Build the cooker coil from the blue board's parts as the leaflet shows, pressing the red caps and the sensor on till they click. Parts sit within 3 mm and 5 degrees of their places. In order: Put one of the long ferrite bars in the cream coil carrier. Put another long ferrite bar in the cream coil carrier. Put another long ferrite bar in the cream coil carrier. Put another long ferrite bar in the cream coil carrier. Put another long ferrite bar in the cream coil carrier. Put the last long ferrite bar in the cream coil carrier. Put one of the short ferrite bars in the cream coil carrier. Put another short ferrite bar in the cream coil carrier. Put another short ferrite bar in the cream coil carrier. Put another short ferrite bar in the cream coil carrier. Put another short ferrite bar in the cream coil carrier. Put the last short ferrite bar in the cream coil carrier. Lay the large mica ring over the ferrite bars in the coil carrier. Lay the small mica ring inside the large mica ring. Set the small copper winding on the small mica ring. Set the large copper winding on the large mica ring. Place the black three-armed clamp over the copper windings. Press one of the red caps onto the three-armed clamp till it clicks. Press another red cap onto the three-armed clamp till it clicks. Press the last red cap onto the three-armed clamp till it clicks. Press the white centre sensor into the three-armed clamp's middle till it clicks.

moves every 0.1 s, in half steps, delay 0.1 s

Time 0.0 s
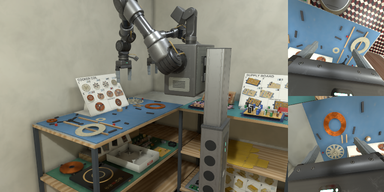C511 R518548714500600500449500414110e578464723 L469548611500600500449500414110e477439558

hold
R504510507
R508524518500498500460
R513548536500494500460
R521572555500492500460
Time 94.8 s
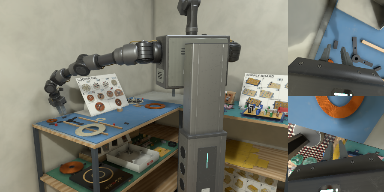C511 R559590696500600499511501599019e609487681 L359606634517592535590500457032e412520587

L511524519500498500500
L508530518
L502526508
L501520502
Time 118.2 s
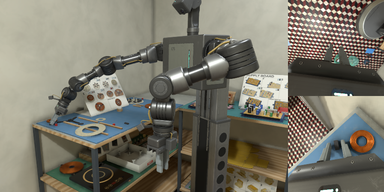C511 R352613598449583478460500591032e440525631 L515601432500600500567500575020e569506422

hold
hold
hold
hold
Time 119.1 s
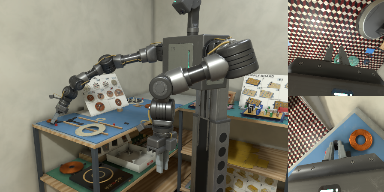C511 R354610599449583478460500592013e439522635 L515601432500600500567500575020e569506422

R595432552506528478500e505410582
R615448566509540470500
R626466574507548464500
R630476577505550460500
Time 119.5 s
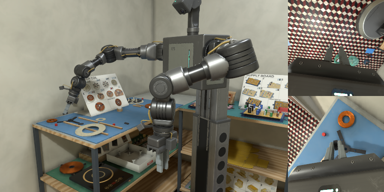C511 R377598612461592494486501599013e441504656 L515601432500600500567500575020e569506422

R632478577503552460500
R634478576498552460500e526474563
R629478572496550463500
R619478566495542466500
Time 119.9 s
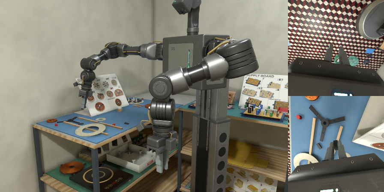C511 R404593627485599502521501598013e447498670 L515601432500600500567500575020e569506422

R601482554494534473500
R572488538496524481500
R544494521498514488500
R518496508
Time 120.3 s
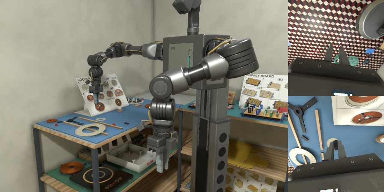C511 R419590636499600500538500593013e453498680 L515601432500600500567500575020e569506422

R506498503
hold
hold
hold
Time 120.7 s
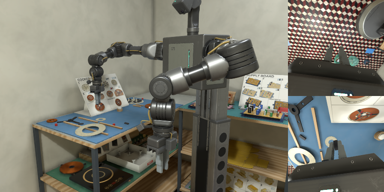C511 R420590636500600500538500592013e454498681 L515601432500600500567500575020e569506422

hold
hold
R498502501
hold
hold
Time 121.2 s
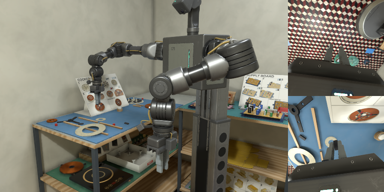C511 R420590636500600500538500592013e454499681 L515601432500600500567500575020e569506422

hold
B500500498
B500500488
B500500473
R500500504 L497498504 B500500457
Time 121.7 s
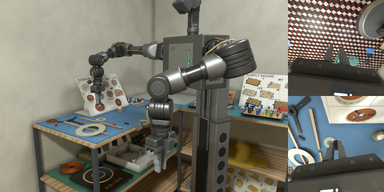C511 R422590642500600500542500591013e457499685 L510602434500600500569500572020e563506422

L496498505 B500500445
R501500506 B500500436
R502500503 B500500431
L500500500 B500500427
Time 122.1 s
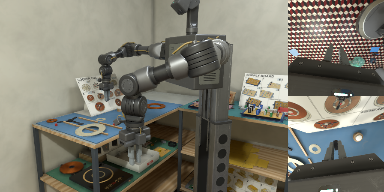C511 R437590670500600500558500582013e479499706 L484601450500600500581500558020e534506428

B500500428
B500500433
B500500441
B500500451
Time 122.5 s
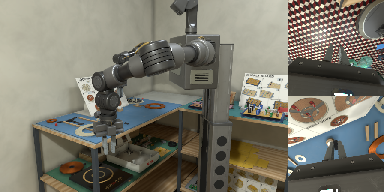C511 R456590694500600500572500570013e501499721 L462601469500600500591500542020e510506437

L503500496 B500500462
R500498496 B500500478
R498498497 L503500496
R497498495
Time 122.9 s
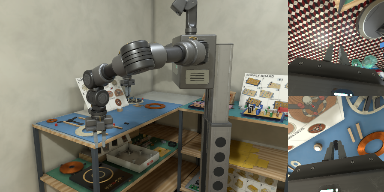C511 R467590706500600500578500562013e518499729 L452601481500600500594500533020e494506446

hold
R499500498
hold
hold
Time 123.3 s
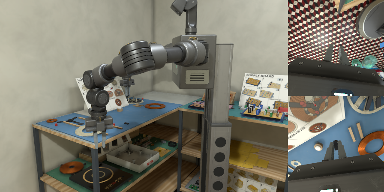C511 R467590705500600500578500563013e518499728 L452601480500600500594500534020e494506446

L502500499
hold
hold
hold
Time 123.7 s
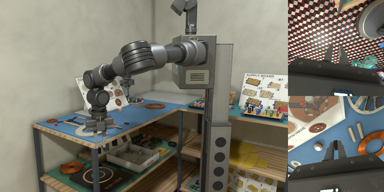C511 R467590705500600500578500563013e517499728 L452601480500600500594500534020e495506445

R503502521504506503500
R506504544507512505500
R510508579512522509500
R513510605518530513500
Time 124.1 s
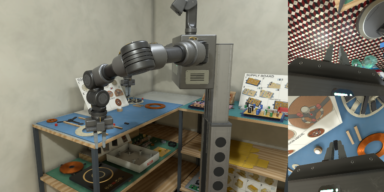C511 R468591713497600505583500556013e522500730 L452601480500600500594500534020e495506445

R516512624527540515500
R517512630531544515500
R518510634535548513500e520506507
R520510635535548510500e506502503
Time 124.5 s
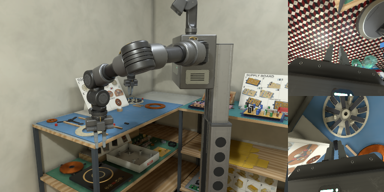C511 R471594740493596526596500529013e530502734 L452601480500600500594500534020e495506445

R519508633536548507500
R522510634536546503500
R522514625532542500500
R519518608528534501500
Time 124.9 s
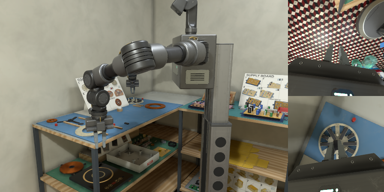C511 R476596766502587549600499497013e526504732 L452601480500600500594500534020e495506445

R513526573518522499500
R507532537509510500500
R501528513
R499518503
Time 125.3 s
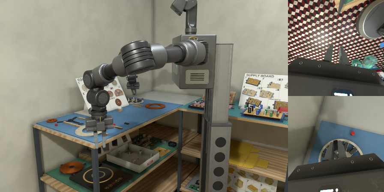C511 R478602777508583555599500486013e521509730 L452601480500600500594500534020e495506445

R499508498
R499504498
hold
hold
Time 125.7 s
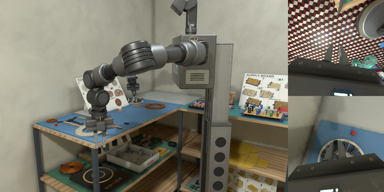C511 R478603777508583555599500486013e521509730 L452601480500600500594500534020e495506445

R500500500
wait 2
R499516498
R497534499
R497538499
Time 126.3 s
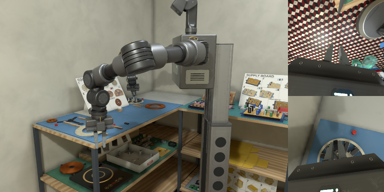C511 R478607777508583555599500486013e519511729 L452601480500600500594500534020e495506445

R497534499
R500524500
R502516499
R502508499
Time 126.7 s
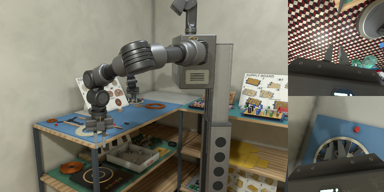C511 R477612777508583555599500486013e517514727 L452601480500600500594500534020e495506445

R499504498
hold
R500500500
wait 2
R500500500500500500510
R500500500500500500507
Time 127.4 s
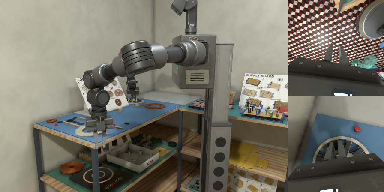C511 R477613777508583555599500486013e517515727 L452601480500600500594500534020e495506445

hold
hold
R500488500
R500466500
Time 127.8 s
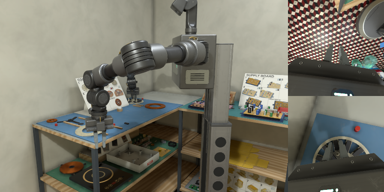C511 R477612777508583555599500486020e517514727 L452601480500600500594500534020e495506445

R501452477498496501512
R501456433491490500500e531462519
R500470393487482501500e533466518
R499484370484478500500e523476512
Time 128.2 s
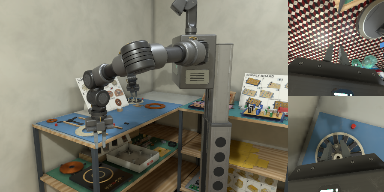C511 R477604765503586551600500493032e523508731 L452601480500600500594500534020e495506445

R497492360484476500500e510484506
R495496356481476499500
R494498354480474497500
R494500354482474496500
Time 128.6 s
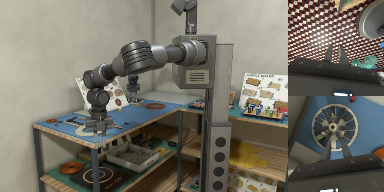C511 R476602736495591541599500511032e524505731 L452601480500600500594500534020e495506445

R492500354482474496500
R489500353482474496500e445496471
R487502354483474494500e431494463
R487504354483474494500
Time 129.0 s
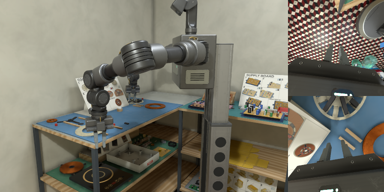C511 R474602707491595529596500529032e513505726 L452601480500600500594500534020e495506445

R488504351483474494500
R489504353482474492500
R491502356483476491500e422504434
R494500354483476491500e423504428
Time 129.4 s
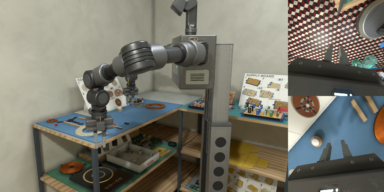C511 R472603680492598517590500544032e502506718 L452601480500600500594500534020e495506445

R497498355483476489500e429504425
R501498353482476487500e433506421
R503496357482476487500
R504498356482476487500
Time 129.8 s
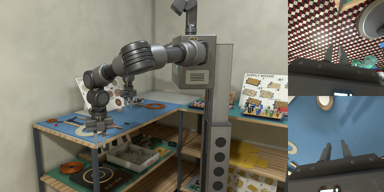C511 R471602650497600505581499559032e486507702 L452601480500600500594500534020e495506445

R503498357483478486500
R498500357483480486500
R497500362485480485500e458514400
R495504368485480485500e465510405
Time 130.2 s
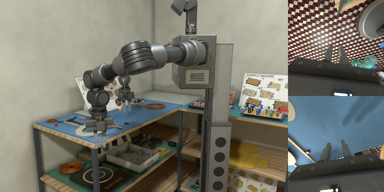C511 R471602617509599493569499572032e473511678 L452601480500600500594500534020e495506445

R494510391486484487500e476516420
R498522430491490491500
R502522467
R503518489
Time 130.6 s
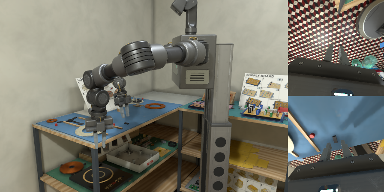C511 R471606601516598487563499578032e470515665 L452601480500600500594500534020e495506445

R502508499
R501504502500500500500
hold
R500500500
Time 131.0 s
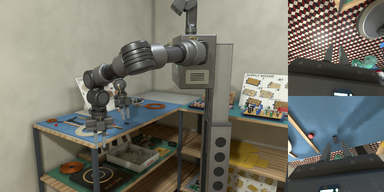C511 R471607601516598487563500578032e470516665 L452601480500600500594500534020e495506445

hold
R502502499
R505512497
R508522493500498500500
R508526493
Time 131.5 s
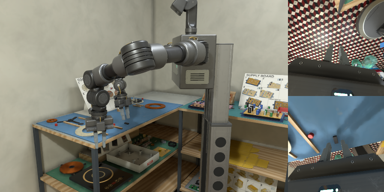C511 R471608600516598487563500578032e470516664 L452601480500600500594500534020e495506445

R503524496
R500520500
R499516503
R501510502
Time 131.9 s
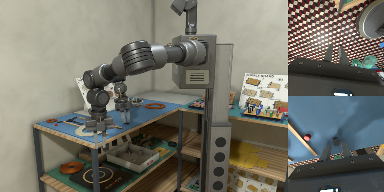C511 R472613599516598487562500578032e470521663 L452601480500600500594500534020e495506445

R500504500500500500476
hold
R500500500
hold
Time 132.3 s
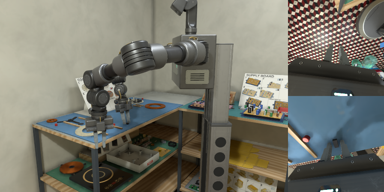C511 R472614599516598487562500578021e470521663 L452601480500600500594500534020e495506445

hold
hold
R500496500
R497478504
R493454513500502500500
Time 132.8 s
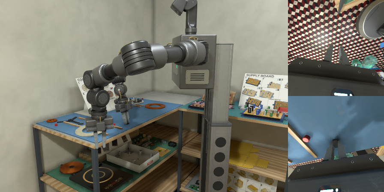C511 R472613600516598487562500578013e470520663 L452601480500600500594500534020e495506445

R490438544500508500500
R490436581500514500500
R495456615500522500500
R501480632500526500500e550474626
